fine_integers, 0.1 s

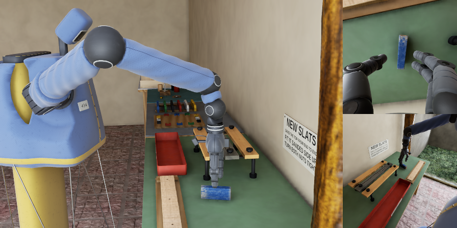R 775 -271 89, 1 0 -100, -5 100 0, 66, tips 0 -45 177, 15 44 178, -15 43 178. Base. Camera 925 -1608 650, -22 95 -23, 97 22 -3
77545,-27089,8891,-726,31333,61,6576,0,-4477,17669,1517,4363,17812,-1517,4335,17792,0,0,0

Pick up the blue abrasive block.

77535,-27167,8551,-701,31349,74,6648,0,-4515,17673,1517,4374,17774,-1517,4395,17804,-2,-5,-1
